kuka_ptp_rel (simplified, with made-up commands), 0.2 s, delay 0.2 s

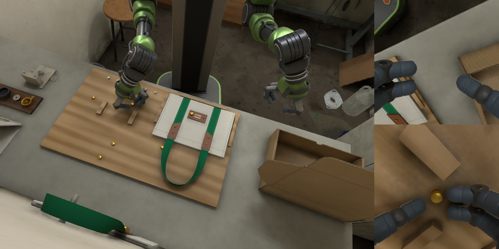R joints -8 -9 108 -35 -80 -116, 439 -235 17, 0 1 -100, -57 82 1, 21, tips 0 -20 130, 12 19 130, -12 18 130. L joints 4 -2 122 -25 -88 -145, 468 295 141, 0 0 -100, 70 71 0, 41, tips 0 30 130, 12 -28 131, -12 -28 131. Torso joints 664. Base. Camera 913 -41 800, -46 3 -89, -6 100 7

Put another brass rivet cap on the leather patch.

R: GRIP(11.6)
R: SET_thumb({thumb_x 0.0, thumb_y 2.5, thumb_z 0.0})
R: SET_index({index_x 0.0, index_y -2.6, index_z 0.0})
R: SET_middle({middle_x 0.0, middle_y -2.6, middle_z -0.1})
L: GRIP(41.3)
